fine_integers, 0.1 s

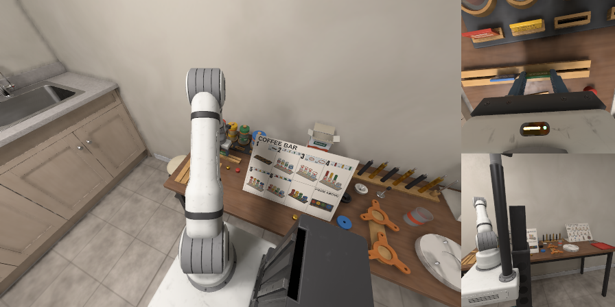R 275 -524 39, 0 -19 -98, -100 4 0, 49. Base. Head -66 47. Camera -44 77 757, 28 -62 -73, -91 -41 0
27545,-52366,3881,20794,-21630,2041,4875,0,0,0,-11489,8198

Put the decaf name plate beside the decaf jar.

27479,-52457,4412,20797,-21627,2022,3875,4,-1,0,-11475,8198
